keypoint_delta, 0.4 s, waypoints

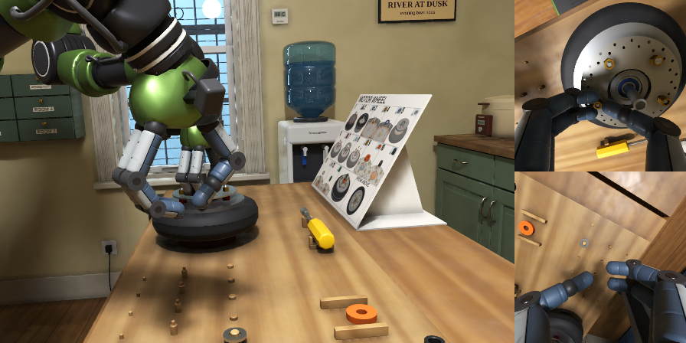R -76 115 413, 0 100 0, -81 0 -59, 16, tips 0 -17 130, 12 16 131, -12 16 131. L -101 176 744, 0 100 0, 37 0 93, 3, tips 0 11 130, 12 -10 131, -12 -10 131. Base. Camera 284, -1 18 98, 100 4 0

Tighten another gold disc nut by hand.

R500500501503500502496500497t500501500i500500500m500500500 L500504500499500496501500504t500495497i500504498m500504498 B500500500
